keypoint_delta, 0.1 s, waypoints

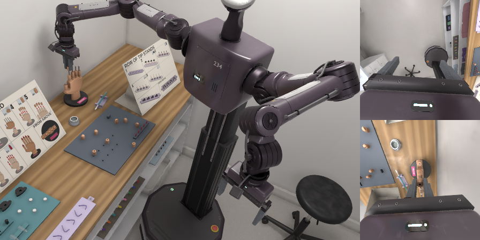R -406 992 1405, 0 100 0, -88 0 47, 16. L 275 739 512, 0 100 0, -72 0 70, 110. Base. Camera 2064, 10 66 74, 99 -15 0

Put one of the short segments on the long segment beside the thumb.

R501505499484501509513501494 L500500500501500500501500500 B500500500
